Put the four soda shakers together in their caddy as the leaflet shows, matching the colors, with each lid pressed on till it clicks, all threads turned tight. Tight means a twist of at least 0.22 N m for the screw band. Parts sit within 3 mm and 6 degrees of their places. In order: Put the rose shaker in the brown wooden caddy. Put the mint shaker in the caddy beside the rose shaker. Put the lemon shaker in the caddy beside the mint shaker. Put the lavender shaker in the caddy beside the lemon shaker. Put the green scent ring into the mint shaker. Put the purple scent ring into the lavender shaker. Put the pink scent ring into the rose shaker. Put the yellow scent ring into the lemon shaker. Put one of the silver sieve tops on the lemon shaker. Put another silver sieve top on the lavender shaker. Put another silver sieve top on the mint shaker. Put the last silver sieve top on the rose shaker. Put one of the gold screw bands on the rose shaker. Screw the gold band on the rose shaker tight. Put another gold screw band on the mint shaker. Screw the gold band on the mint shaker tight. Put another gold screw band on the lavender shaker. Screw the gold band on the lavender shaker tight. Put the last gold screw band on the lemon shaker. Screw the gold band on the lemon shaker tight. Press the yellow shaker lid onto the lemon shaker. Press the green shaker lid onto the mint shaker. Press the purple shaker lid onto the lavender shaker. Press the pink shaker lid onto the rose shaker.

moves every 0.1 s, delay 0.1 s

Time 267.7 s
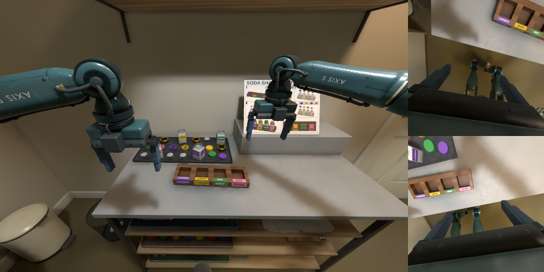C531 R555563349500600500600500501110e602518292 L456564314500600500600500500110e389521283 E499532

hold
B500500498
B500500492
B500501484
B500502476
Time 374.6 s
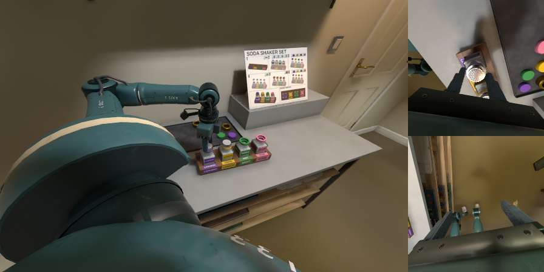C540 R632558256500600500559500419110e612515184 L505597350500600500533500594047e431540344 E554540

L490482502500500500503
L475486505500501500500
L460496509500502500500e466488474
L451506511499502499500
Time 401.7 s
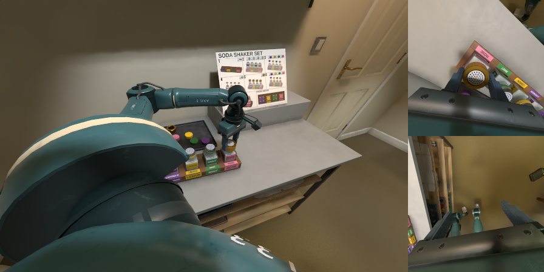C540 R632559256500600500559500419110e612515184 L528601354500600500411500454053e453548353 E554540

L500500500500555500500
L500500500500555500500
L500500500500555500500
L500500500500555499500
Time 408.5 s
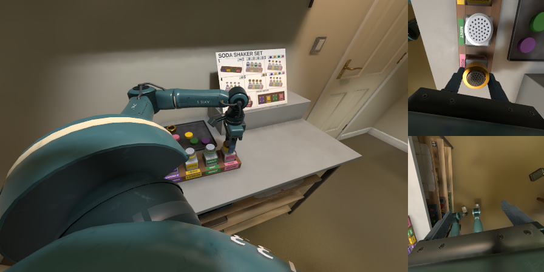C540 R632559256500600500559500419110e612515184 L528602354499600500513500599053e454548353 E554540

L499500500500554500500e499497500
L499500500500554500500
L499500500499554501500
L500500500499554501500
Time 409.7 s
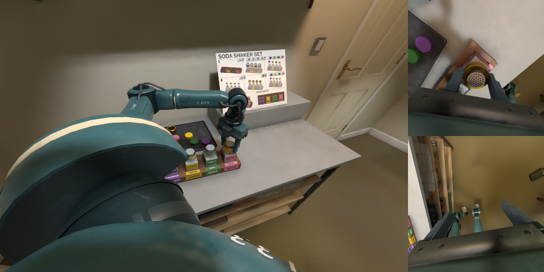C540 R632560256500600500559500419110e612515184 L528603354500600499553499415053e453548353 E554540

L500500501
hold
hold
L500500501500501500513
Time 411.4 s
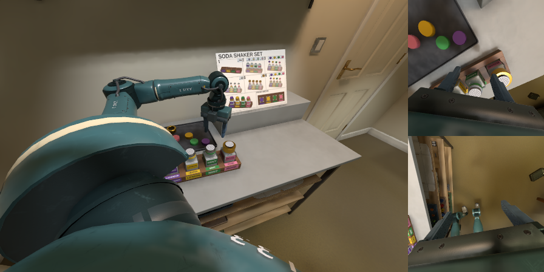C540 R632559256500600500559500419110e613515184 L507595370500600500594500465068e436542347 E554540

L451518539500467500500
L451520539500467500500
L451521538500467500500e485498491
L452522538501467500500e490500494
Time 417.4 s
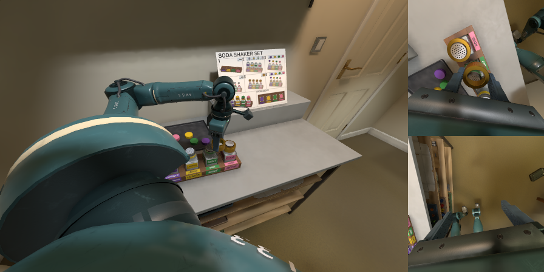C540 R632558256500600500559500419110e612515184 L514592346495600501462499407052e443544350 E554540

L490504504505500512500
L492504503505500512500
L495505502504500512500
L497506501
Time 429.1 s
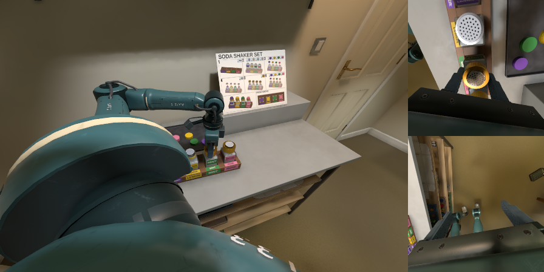C540 R632560256500600500559500419110e613515184 L508603349498600501529500596053e434544346 E554540

L499501499499554501500
L499501500499554500500
L499500500498554501500
L499500500499554501500
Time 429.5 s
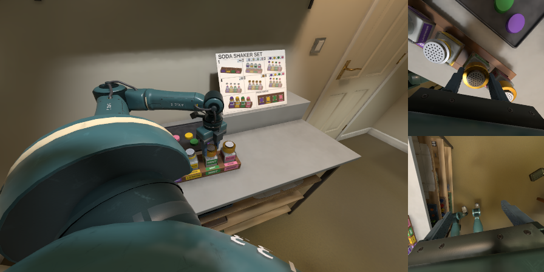C540 R632560256500600500559500419110e613515184 L508603349499600501590501544053e434544346 E554540

L499500500499554501500
L499500500499555501500
L499500500499554501500
L499500500499554501500
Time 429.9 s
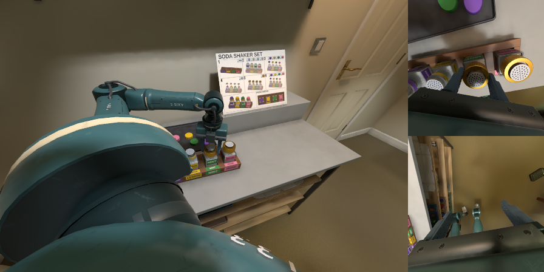C540 R632560256500600500559500419110e613515184 L508603348498600501593502463053e434544346 E554540

L499500500499554501500
L499500501500551501500
L500500501501534501500
hold
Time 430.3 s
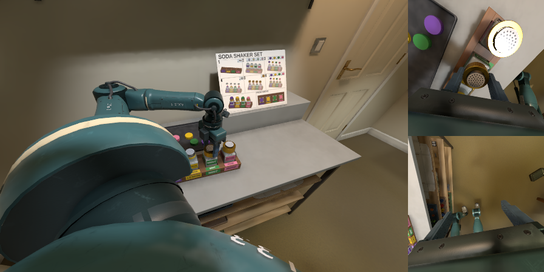C540 R632560256500600500559500419110e612515184 L508603349498600500545501411052e434544346 E554540

L500500501501506500500
L500500501
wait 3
L500499501500504500513
hold
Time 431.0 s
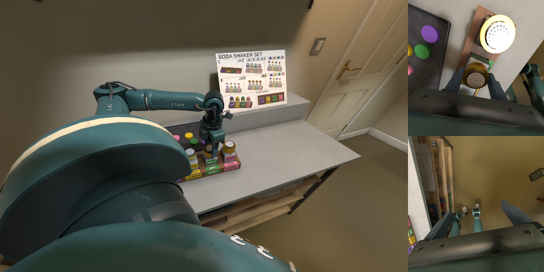C540 R632560256500600500559500419110e612515184 L508603348497600500541501409052e434544346 E554540

hold
hold
hold
hold
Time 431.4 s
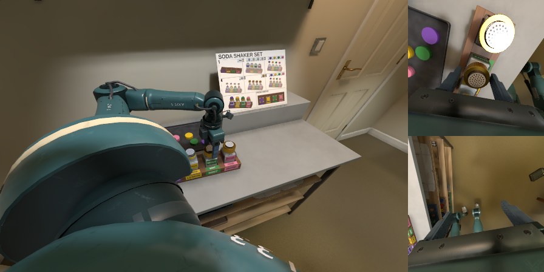C540 R632560256500600500559500419110e613515184 L508603349497600500538501408065e434544346 E554540

hold
L500490499501485500500
L498480501501469500503
L487477507501464500500
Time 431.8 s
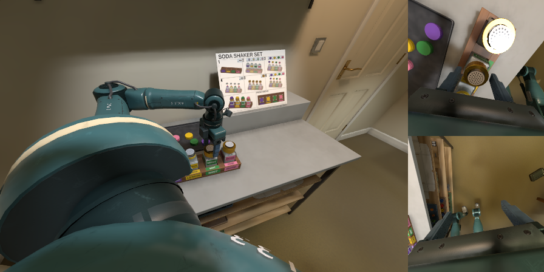C540 R632560256500600500559500419110e613515184 L507598349497600501559502419068e434543346 E554540

L475479513500464499500
L461488520500464499500e466474477
L452499527500464500500e465475471
L448506529500464499500
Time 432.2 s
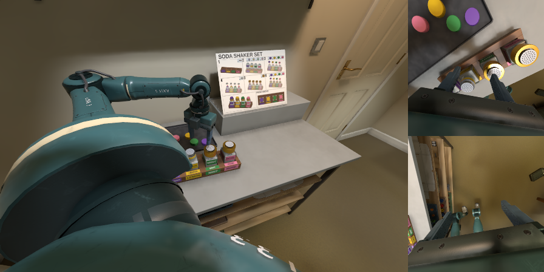C540 R632560256500600500559500419110e613515184 L492593358498600501593502462068e421533337 E554540

L447510529500464500500
L447513529501464500500
L448515528501465500500
L448516528500465500500
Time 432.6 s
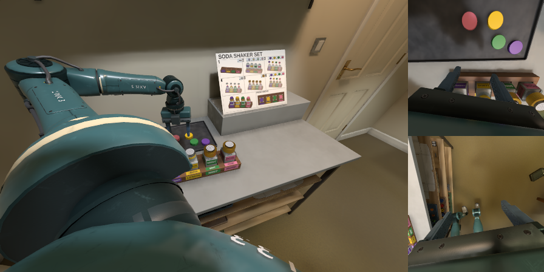C540 R632560256500600500559500419110e613515184 L468598370499600500599501517068e412523325 E554540

L449517528500464500500
L449518528501464500500e496499494
L448518528501464500500e498505499
L449517528500465500500
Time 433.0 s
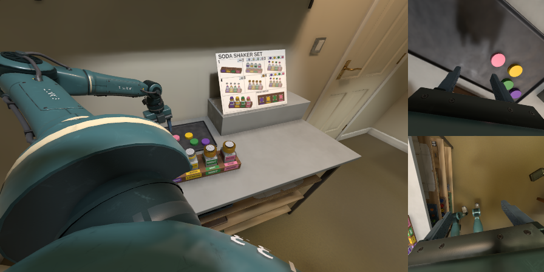C540 R632560256500600500559500419110e613515184 L445606383499600500574500567068e411522323 E554540

L449517528500465500500
L452517527501465500500
L455517525501465500500
L465516519500468500500
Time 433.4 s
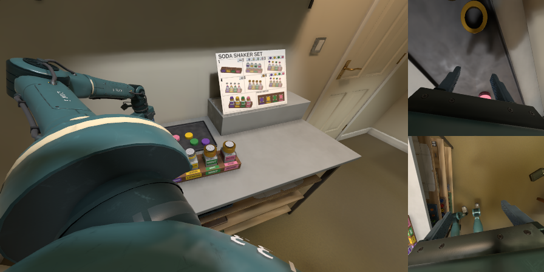C540 R632559256500600500559500419110e612515184 L424613395500600500528500596068e413526328 E554540

L478514512500473500500
L490508506500484500500
L498503502
hold
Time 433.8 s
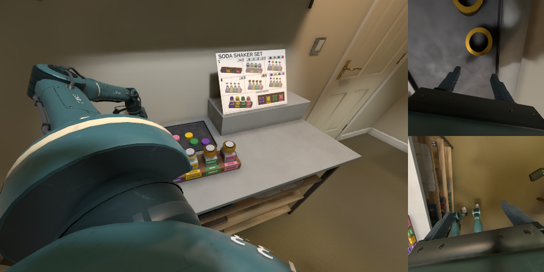C540 R632559256500600500559500419110e612515184 L417617398500600500502500600068e415529331 E554540

L501500500
hold
hold
B496501500
B485505500
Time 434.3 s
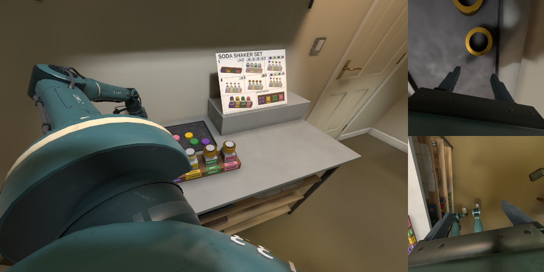C540 R632560256500600500559500419110e612515184 L418617398500600500503500600068e415529331 E554540

B471511500
B458515500
B451517500
B451517500
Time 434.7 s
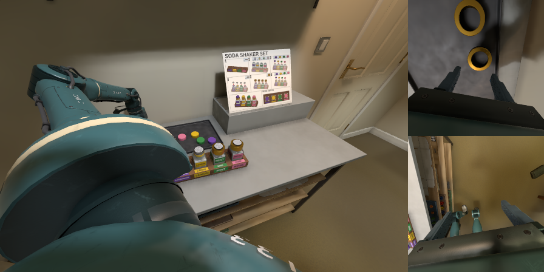C540 R632559256500600500559500419110e610515183 L418617398500600500503500600068e413529330 E554540

B456516500
B465512500
B479508500
hold
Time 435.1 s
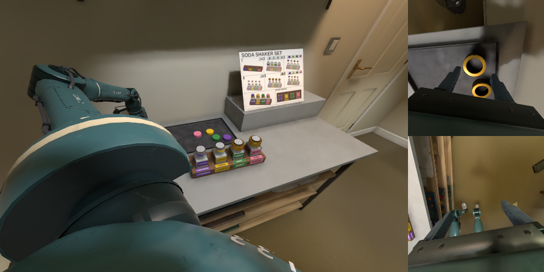C540 R632559256500600500559500419110e612515184 L418617398500600500503500600068e415529331 E554540

hold
hold
hold
hold
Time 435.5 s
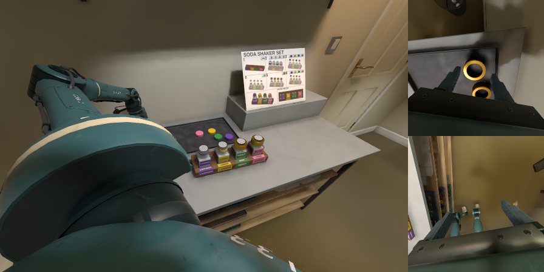C540 R632560256500600500559500419110e612515184 L418617398500600500503500600068e415529331 E554540

hold
hold
hold
L500508499500496500500
L500516497500493500500
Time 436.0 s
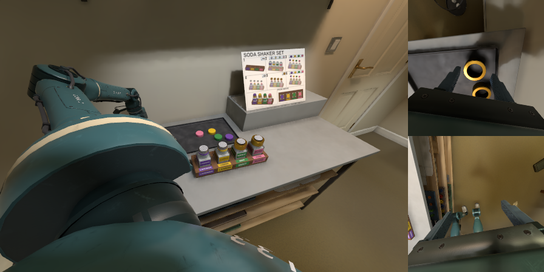C540 R632559256500600500559500419110e613515184 L418617398500600500502500600068e416529331 E554540

L500517498500495500500
L500513499
L500507500
L500502500
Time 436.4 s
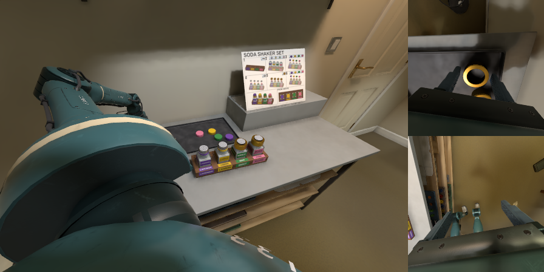C540 R632559256500600500559500419110e612515184 L418624397500600500496500600068e417531333 E554540

hold
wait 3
L501500500
hold
hold
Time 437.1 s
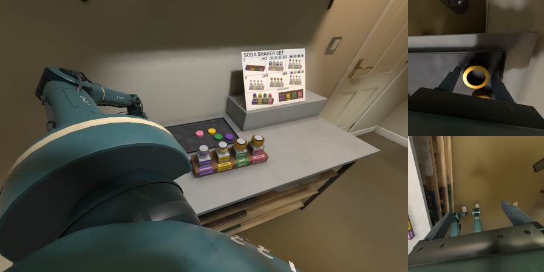C540 R632559256500600500559500419110e612515184 L418624397500600500496500600068e417531333 E554540

hold
L500500501500500500472
hold
hold
hold
